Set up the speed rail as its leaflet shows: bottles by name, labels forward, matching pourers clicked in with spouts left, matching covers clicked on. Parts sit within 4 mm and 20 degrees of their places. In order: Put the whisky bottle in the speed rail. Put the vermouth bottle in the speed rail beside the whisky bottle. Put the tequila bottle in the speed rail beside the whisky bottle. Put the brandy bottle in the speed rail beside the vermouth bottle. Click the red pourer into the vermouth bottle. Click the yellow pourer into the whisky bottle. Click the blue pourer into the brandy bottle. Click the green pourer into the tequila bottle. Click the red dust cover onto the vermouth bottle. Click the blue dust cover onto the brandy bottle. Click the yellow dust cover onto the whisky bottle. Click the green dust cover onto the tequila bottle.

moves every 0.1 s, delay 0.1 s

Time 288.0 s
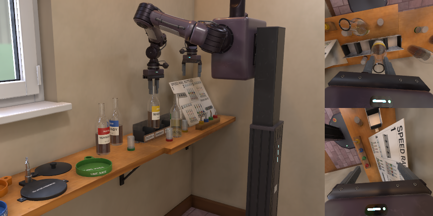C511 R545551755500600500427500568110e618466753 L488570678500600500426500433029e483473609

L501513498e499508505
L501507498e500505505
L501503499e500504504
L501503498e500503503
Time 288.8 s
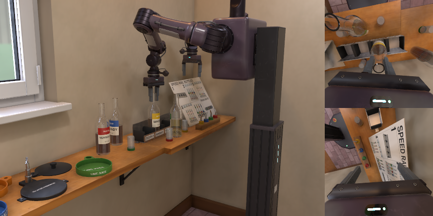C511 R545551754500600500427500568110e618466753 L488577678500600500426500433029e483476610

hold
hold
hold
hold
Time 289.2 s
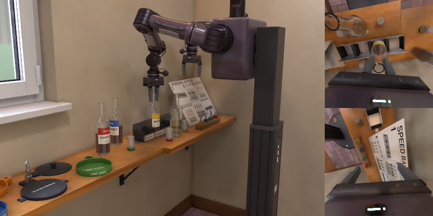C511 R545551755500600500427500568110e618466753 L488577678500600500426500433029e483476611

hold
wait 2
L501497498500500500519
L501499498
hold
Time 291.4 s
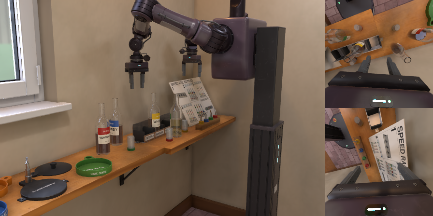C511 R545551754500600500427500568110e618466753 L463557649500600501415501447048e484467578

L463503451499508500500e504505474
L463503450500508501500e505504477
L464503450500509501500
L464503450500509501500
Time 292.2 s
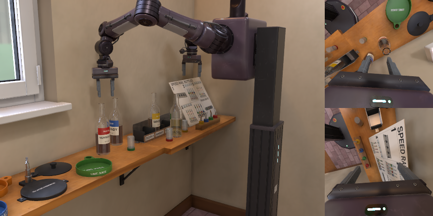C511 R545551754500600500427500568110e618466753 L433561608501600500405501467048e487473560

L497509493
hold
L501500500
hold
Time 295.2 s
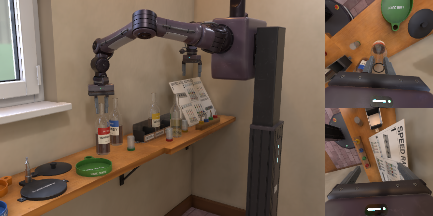C511 R545551754500600500427500568110e618466753 L431578606500600500405500468030e484483560

hold
hold
hold
L501488500500500500500
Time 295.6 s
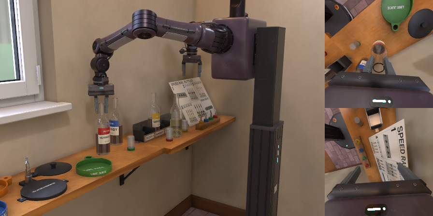C511 R545551754500600500427500568110e618466753 L431578606500600500405500468030e484483560

L502476500
L505464504
L511456508
L520452516
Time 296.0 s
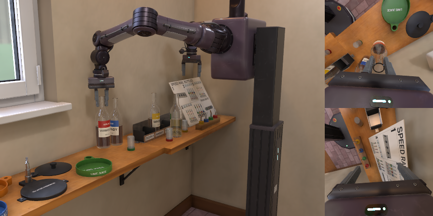C511 R545551754500600500427500568110e618466753 L433565608500600500405500468030e486479558

L528453523e505477504
L535455528e505472509
L539458531e506471511
L543463533e506472514
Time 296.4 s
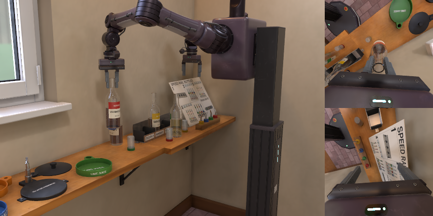C511 R545551754500600500427500568110e618466753 L447547619500600500405500468030e489469559

L545468535e507470517
L547474536500499500500e510466521
L549480537500497500500e509471523
L551487537500496500500e506478524
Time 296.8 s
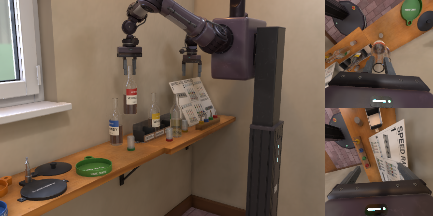C511 R545551754500600500427500568110e618466753 L467536635499600500406499466030e493456566

L552492537500497499500e506479527
L552495538501497499500e504483531
L551497538501497500500e501489534
L548497540500497500500e500491540
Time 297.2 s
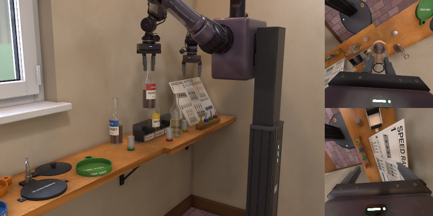C511 R545551754500600500427500568110e618466753 L489534652499600500408499461030e495449578

L543496543500497499500e502492546
L533494546501497499500e504494547
L522493547501497500500e507496547
L511492547501497500500e510497547
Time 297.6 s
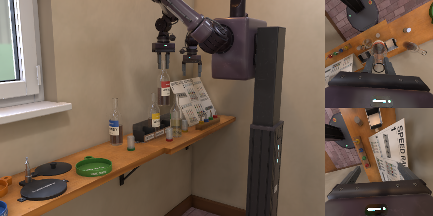C511 R545551755500600500427500568110e618466753 L503532672500600499410499457030e497446598

L502492545e512500544
L496497540501498500500e512503540
L494505533e509507535
L494515527501499500500e504512531
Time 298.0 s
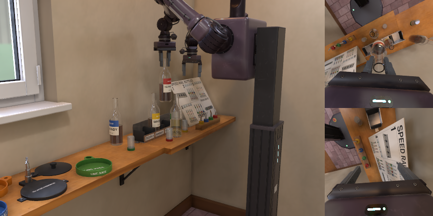C511 R545551755500600500427500568110e618466753 L502532691500600500411500454030e502447615

L496525520e498519527
L497534512
L498538506
L499533501
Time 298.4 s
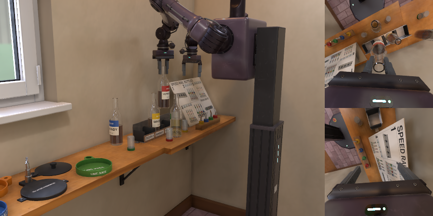C511 R545551755500600500427500568110e618466753 L500547698500600500411500453030e499455624

L501523499
L501511498
hold
hold
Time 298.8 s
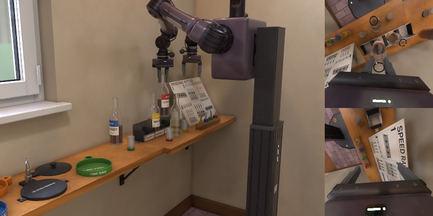C511 R545551754500600500427500568110e618466753 L500554698500600500411500454030e497459626

hold
hold
hold
L500498497
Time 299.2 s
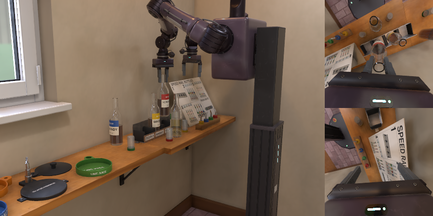C511 R545551755500600500427500568110e618466753 L500554698500600500411500454030e497459626

L500498496
hold
hold
hold
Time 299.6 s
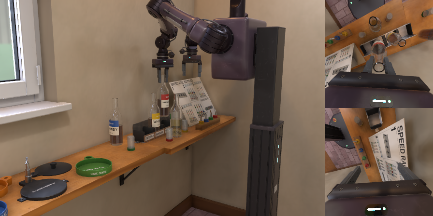C511 R545551754500600500427500568110e618466753 L500554697500600500411500454030e497459625

L501501499499497500500
L502507498499495500500
L502517498
L500524498e498513509
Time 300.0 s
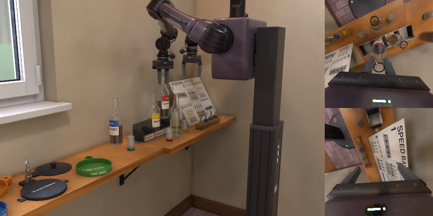C511 R545551755500600500427500568110e618466753 L501559698500600499414500450030e496462627

L500528498e498515510
L500528498e497517510
L501524498e498516509
L501519498e499513507
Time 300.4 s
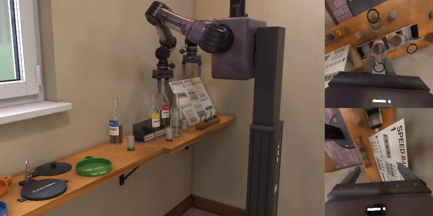C511 R545551755500600500427500568110e618466753 L500572698500600499414500450030e495469630

L501513498e500510506
L500507498
L501504498
L501502498
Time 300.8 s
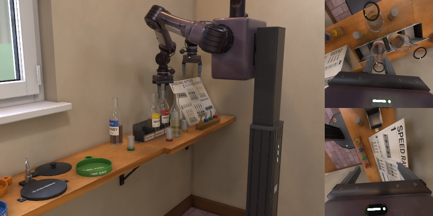C511 R545551755500600500427500568110e618466753 L501577698500600499414500450030e494472631

L500500498e499507503
hold
hold
L500498498
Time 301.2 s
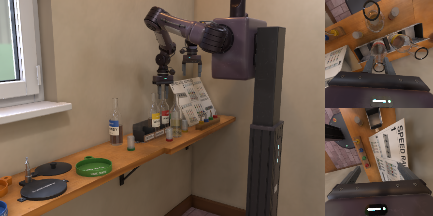C511 R545551755500600500427500568110e618466753 L500577698500600499414500450030e494473631

hold
hold
L501498499
L501497498
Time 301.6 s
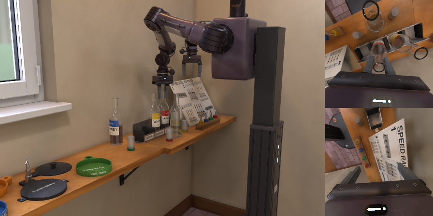C511 R545551755500600500427500568110e618466753 L500577698500600499414500450030e494473631

hold
hold
hold
L500498499500500500519
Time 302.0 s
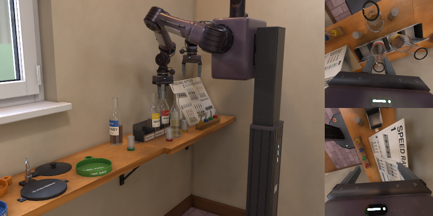C511 R545551755500600500427500568110e618466753 L500577697500600499414500450030e494473631

L500499499
L501499498
hold
hold
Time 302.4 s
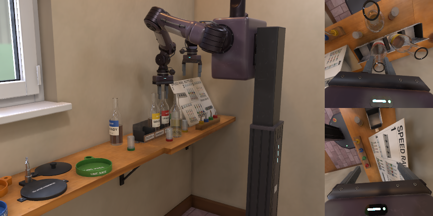C511 R545551755500600500427500568110e618466753 L500577698500600499414500450039e494473631

hold
hold
L500491499
L501478499
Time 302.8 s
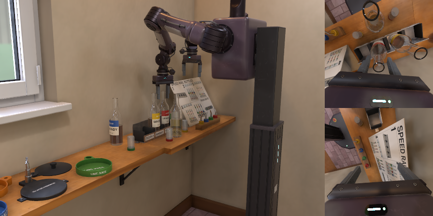C511 R545551755500600500427500568110e618466753 L500576698500600499414500450049e494472631

L504470496500501500500
L508468490500503500500
L517473479500506500500e500480484
L527481467500509500500e496482477
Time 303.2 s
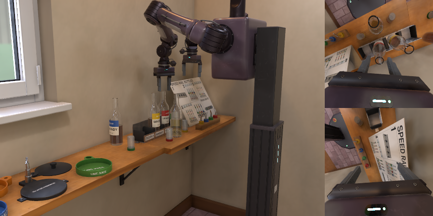C511 R545551755500600500427500568110e618466753 L504563693500600499411500454049e494464625

L532490461501510500500e494488476
L531496462501509500500
L524504471500507500500
L513510484499504500500
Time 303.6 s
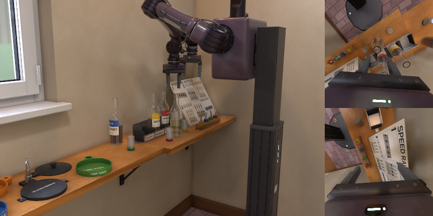C511 R545551754500600500427500568110e618466753 L517561679499600501406500466049e491460615

L506510493
hold
hold
L500500498
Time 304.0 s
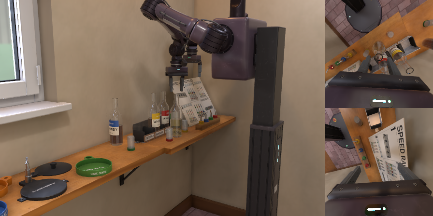C511 R545551755500600500427500568110e618466753 L518564677500600499405500468049e491462616

hold
L500504499
L500511500
L501520500
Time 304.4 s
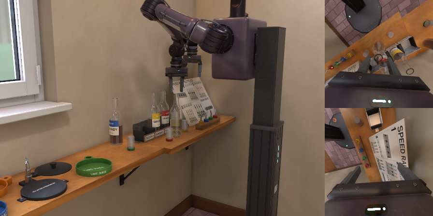C511 R545551754500600500427500568110e618466753 L518566677500600499405499467049e490463617

L501527500e497514510
L500526499501500500500e498513509
L500520498
L500512498
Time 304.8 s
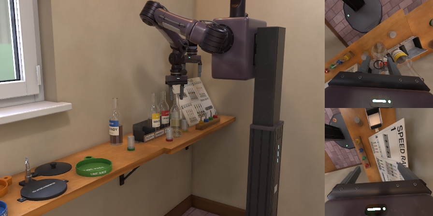C511 R545551755500600500427500568110e618466753 L518577678500600500405500467049e489469621

hold
hold
L501499498500500500460
L501499498500500500460
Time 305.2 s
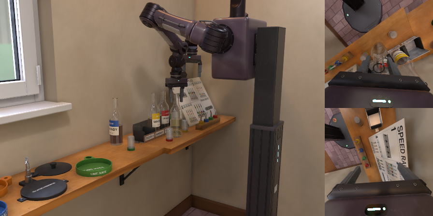C511 R545551754500600500427500568110e618466753 L518578678500600500405500467049e489470621

L501500499500500500460
L500500499500500500460
L500500498500500500470
hold
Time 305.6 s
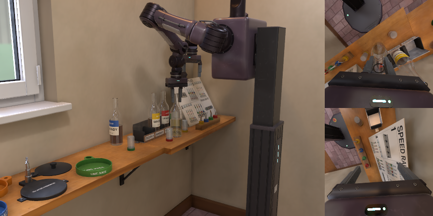C511 R545551754500600500427500568110e618466753 L518578678500600500405500467030e489470621

hold
hold
hold
hold
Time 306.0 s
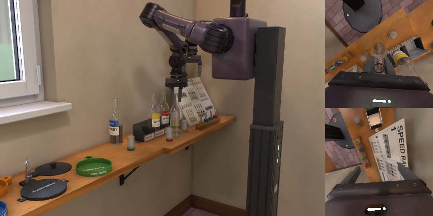C511 R545551755500600500427500568110e618466753 L518578678500600500405500467030e489470621

L500490499500505500500
L500480498500513500500
L499473497501523500500
L498470495501532500500e507476488
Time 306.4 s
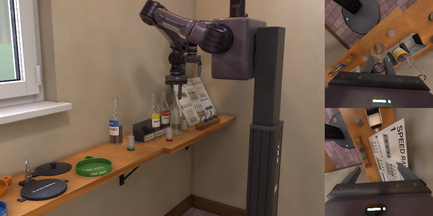C511 R545551755500600500427500568110e618466753 L518572677500600500401500487030e490465618

L494472491500536500500e508474486
L489476487500537501500e506478483
L487480484500537501500e505481480
L485482483500537500500e505483479
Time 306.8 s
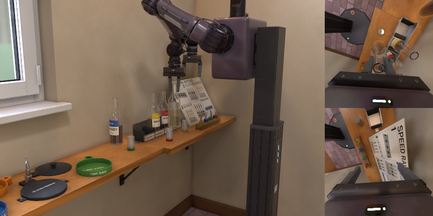C511 R545551755500600500427500568110e618466753 L514562672500600500409500542030e493455610

L484483483500537500500e505485479
L484485482501537501500e506486479
L484487482501537500500e506487479
L482488483500537500500e505490481
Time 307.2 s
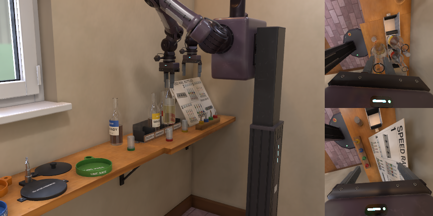C511 R545551754500600500427500568110e618466753 L507556665500600500446500584030e495448600

L480490484500537501500e499499482
L478493485500537501500e492508481
L476495488500537500500e489513483
L474496491501537500500e490513487
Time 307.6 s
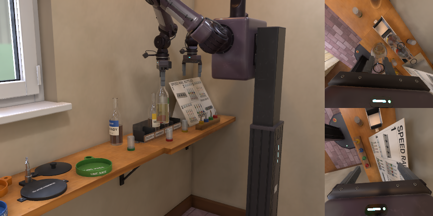C511 R545551754500600500427500568110e618466753 L497554659500600500500500600030e493450591

L474496494501537500500e491512491
L475495497500537501500e491513495
L475495500500538501500e493510499
L475495501501537500500
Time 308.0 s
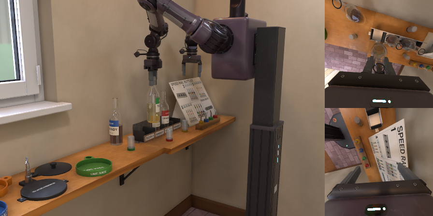C511 R545551754500600500427500568110e618466753 L485553658500600500554500584030e489455588

L476495501501535500500e497505503
L478495501500533500500
L486501500500526500500
L494505500500518501500e496506505
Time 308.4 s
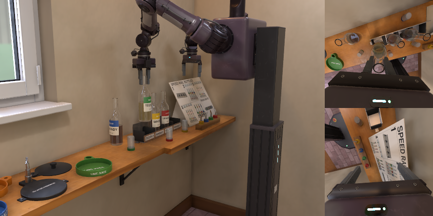C511 R545551754500600500427500568110e618466753 L475553659501600500587499550030e489456589

L500503499500509501500e496507503
L501499499501503500500
hold
hold
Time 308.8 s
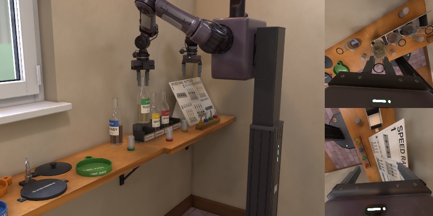C511 R545551754500600500427500568110e618466753 L475554659500600501591500542030e487458588

hold
hold
hold
L502498499
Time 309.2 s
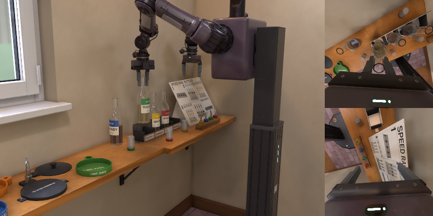C511 R545551754500600500427500568110e618466753 L475554659500600501591500542030e487458589

hold
hold
hold
L501502500499500500500
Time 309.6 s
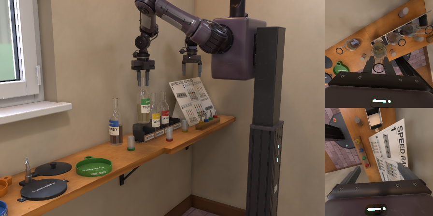C511 R545551754500600500427500568110e618466753 L475554659500600501591500542030e487458589

L501507500
L500516500
L500524499e489522507
L501529498e489523507
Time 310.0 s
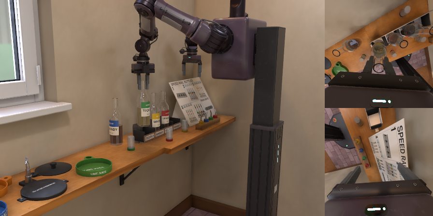C511 R545551755500600500427500568110e618466753 L475562660500600499591500542030e485463591

L501528498
L501524499
L502519499e494517506
L502513499e494517503
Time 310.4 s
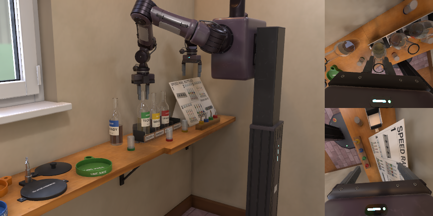C511 R545551754500600500427500568110e618466753 L475574659500600499591500542030e482470593

L501507499e496513502
L500504499e498507503
L501502499
L501500499
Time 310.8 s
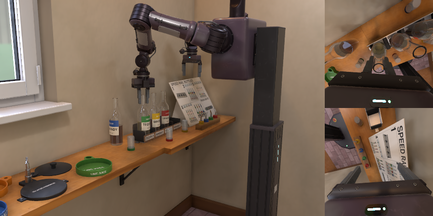C511 R545551754500600500427500568110e618466753 L475577660500600500591500542030e480474593

hold
hold
hold
L501501498500500499518
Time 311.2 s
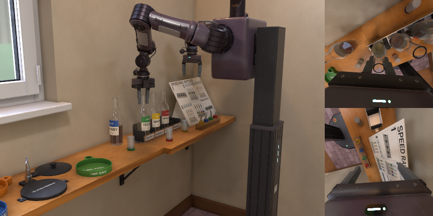C511 R545551754500600500427500568110e618466753 L475577660500600500591500542030e481474593

hold
hold
hold
hold
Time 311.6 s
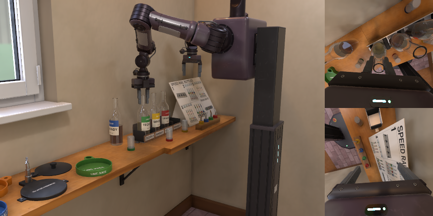C511 R545551754500600500427500568110e618466753 L475577660500600500591500542038e480474593

L501500499
hold
hold
L501493499
L500482499500502501500
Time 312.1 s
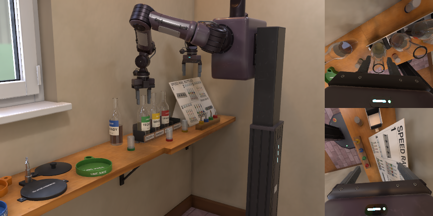C511 R545551754500600500427500568110e618466753 L475577660501600500591499542048e481474593

L499470498500508501500
L498460497500516500500
L493460493500521500500
L486467488500521500500
